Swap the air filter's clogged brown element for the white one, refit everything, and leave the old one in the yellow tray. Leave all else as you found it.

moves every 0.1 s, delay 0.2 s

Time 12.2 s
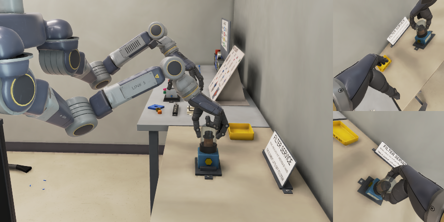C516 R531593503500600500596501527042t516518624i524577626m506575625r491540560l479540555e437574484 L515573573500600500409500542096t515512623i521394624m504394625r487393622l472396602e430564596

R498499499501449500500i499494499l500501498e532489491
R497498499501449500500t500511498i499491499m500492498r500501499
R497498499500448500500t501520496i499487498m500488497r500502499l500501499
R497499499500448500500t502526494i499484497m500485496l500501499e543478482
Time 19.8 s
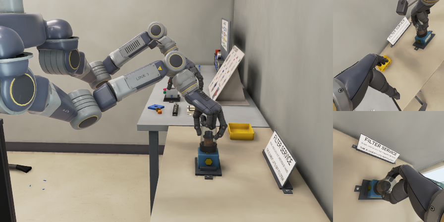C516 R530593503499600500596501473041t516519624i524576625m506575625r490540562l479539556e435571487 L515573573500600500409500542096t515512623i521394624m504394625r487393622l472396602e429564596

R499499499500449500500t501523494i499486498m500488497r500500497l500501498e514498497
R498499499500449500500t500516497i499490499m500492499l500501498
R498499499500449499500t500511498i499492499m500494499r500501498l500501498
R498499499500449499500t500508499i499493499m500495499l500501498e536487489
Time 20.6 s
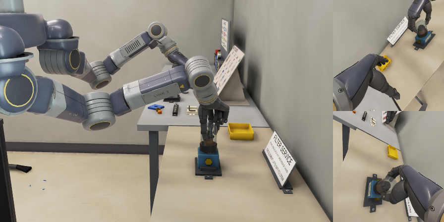C516 R531593503500600500533500594044t515518624i524577625m506576625r491541557l478541552e456566478 L515573573500600500409500541096t515512623i521394624m504394625r487393622l472396602e429564596

R497499498500455500500t501516497i499491499m500492498
R497499498500467500500t500502500i500499500m500499500r500499500
R497499498500479500500t500498500i500502500m500502500
R497499498500490500500t500497500i500503500m500503500
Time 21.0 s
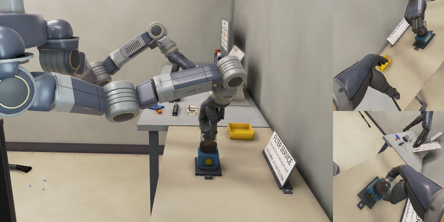C516 R531593503500600500466500594043t514518624i524576625m506576625r490542557l478541551e471556469 L515574573500600500409500541096t515512623i521394624m504394625r487393622l472396602e429564596

Rt501497500i500504500m500504500
R498499498t501495500i500505500m500505500r500499502l500499501
Ri500503500m500503500l500499504
R499500499500501500500t500498500r500499506l500499503
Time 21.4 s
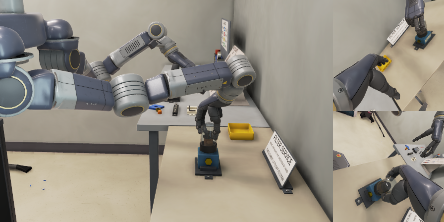C516 R531592503500600500453500588051t514514624i524580625m506580625r490541557l478541551e473554467 L515573573500600500409500542096t515512623i521394624m504394625r487393622l472396602e429564596

R499500499500507500500r500500504l501499505
R498499499500515500500r500500503l501499504
R498499499500528500500r500500502l501499504
R498500499500541500500r500500502l500500502e467522525
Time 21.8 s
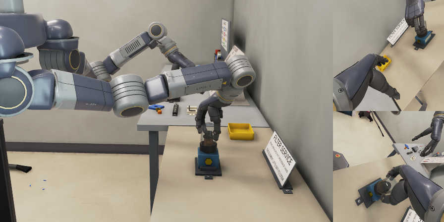C516 R531592503500600500460500592056t515511624i524582625m506582625r490540562l479539557e471556469 L515573573500600500409500542096t515512623i521394624m504394625r487393622l472396602e429564596

R498500499500547500500r500500502
R499499499500549500500r500500502
R499499498500550500500
R499499498500550500500e461515515
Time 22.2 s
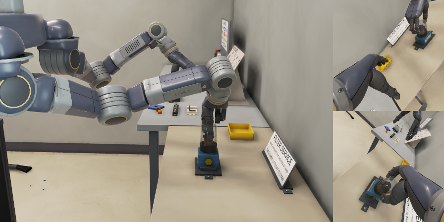C516 R531592503500600500520500598056t515511624i524582625m506582625r490540565l478539559e455566479 L515573573500600500409500542096t515512623i521394624m504394625r487393622l472396602e429564596

R499499499500550500500
R499499500500550500500
R499500500500550500500e474504508
R499500499499551500500
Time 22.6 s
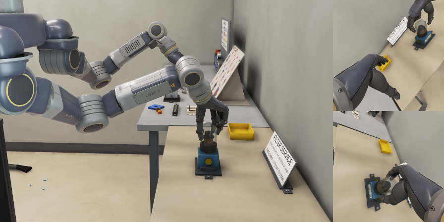C516 R530593503500600501582500558056t515511624i524582625m506582625r490540566l478539559e439572484 L515573573500600500409500542096t515512623i521394624m504394625r487393622l472396602e429564596

R499499500499551500500
R500499500500550500500t500502500i500498500m501499500
R500499500500550500500t500505500i500495500m501495500
R500499499500550500500t500505500i500495500m500495500
